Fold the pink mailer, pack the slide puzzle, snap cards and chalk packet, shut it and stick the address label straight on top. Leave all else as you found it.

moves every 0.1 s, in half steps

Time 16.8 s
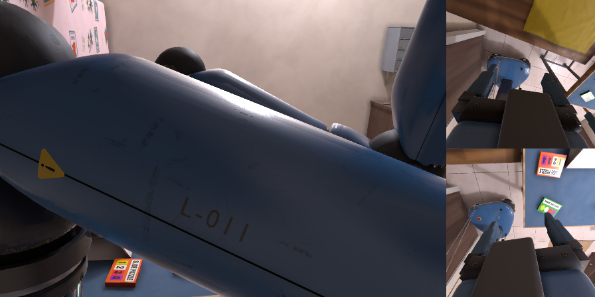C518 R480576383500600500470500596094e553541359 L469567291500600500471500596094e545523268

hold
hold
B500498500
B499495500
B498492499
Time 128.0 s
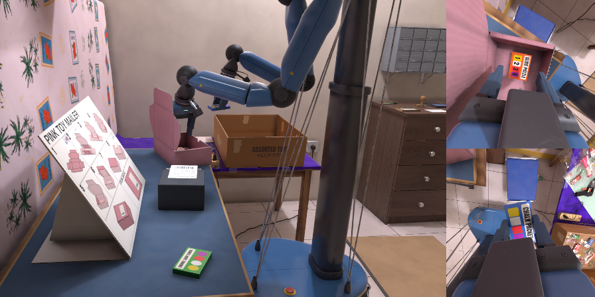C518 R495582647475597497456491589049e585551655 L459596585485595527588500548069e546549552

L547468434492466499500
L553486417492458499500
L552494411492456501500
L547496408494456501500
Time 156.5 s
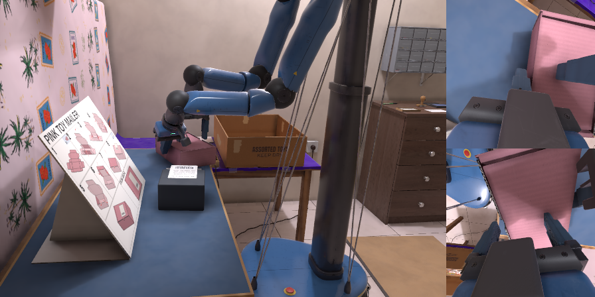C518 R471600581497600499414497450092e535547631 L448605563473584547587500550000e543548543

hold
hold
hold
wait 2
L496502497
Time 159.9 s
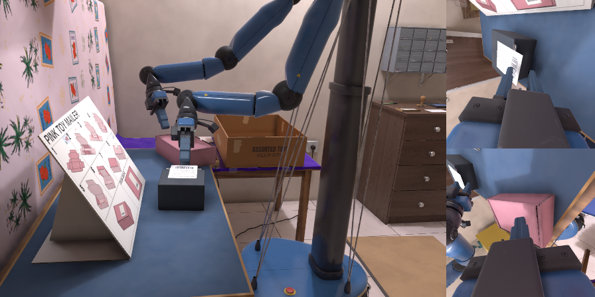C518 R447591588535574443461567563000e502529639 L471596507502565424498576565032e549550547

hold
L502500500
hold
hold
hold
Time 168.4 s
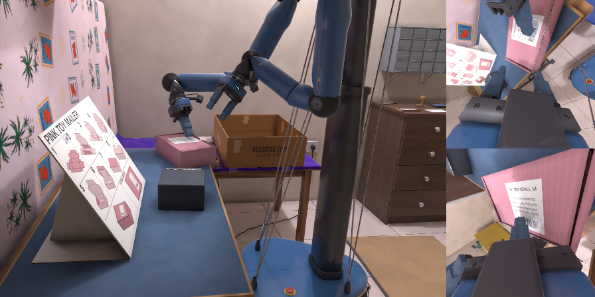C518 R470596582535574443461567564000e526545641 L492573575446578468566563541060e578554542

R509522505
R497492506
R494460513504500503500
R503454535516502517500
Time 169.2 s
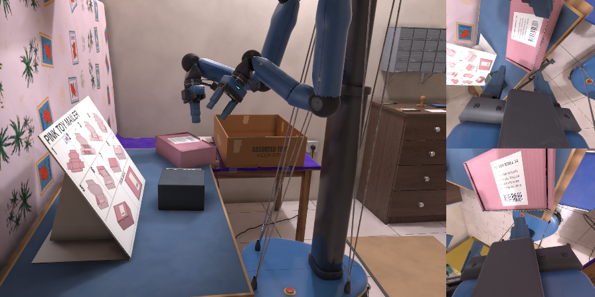C518 R475586599508593464449535579000e544552646 L492573575446578467566563541060e579554542

R524468579540506543500
R522468578540506545500
R523468576538506542500
R516478551526504528500
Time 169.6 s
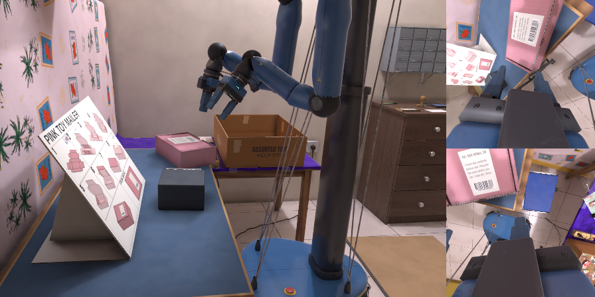C518 R480579616475596492448494585000e562554652 L492573575446578468566563541060e579554542

R507492521512502512500
R499500504
hold
hold
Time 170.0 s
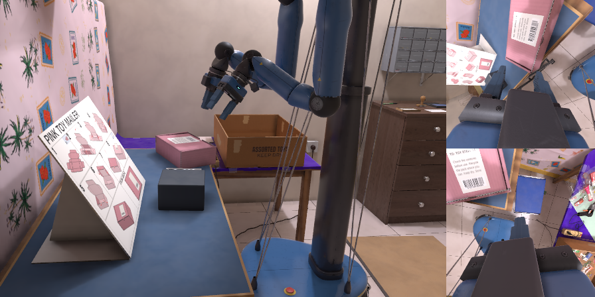C518 R481578619469595497450487585000e564554654 L492573575446578467566563541060e579554542

hold
R502498500500500500540
R502498500500500500540
R500500500500500500540
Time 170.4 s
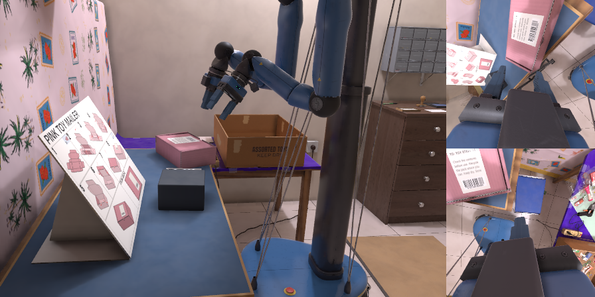C518 R481578619469595497450487585000e564554654 L492573575446578467566563541060e579554542

R500500500500500500540
R500500500500500500540
R500500500500500500537
hold
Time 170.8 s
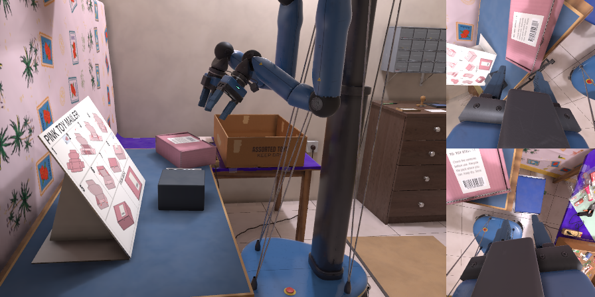C518 R481578619470595497450487585052e564554654 L492573575446578468566563541060e579554542

hold
hold
hold
hold
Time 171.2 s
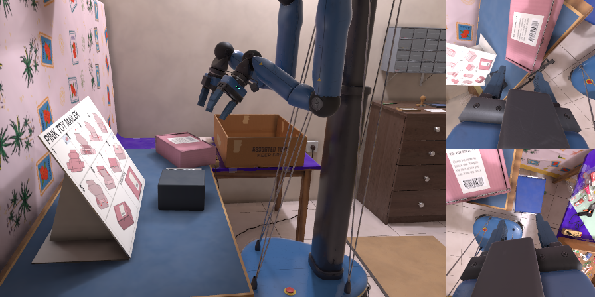C518 R481578619469595497450487585061e564554654 L492573575446578467566563541060e579554542

hold
hold
hold
hold
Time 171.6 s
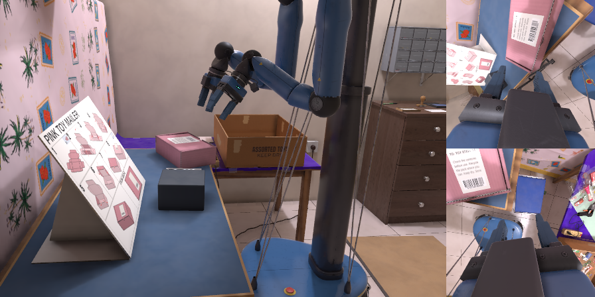C518 R481578619469595497450487585061e564554654 L492573575446578467566563541060e579554542

done
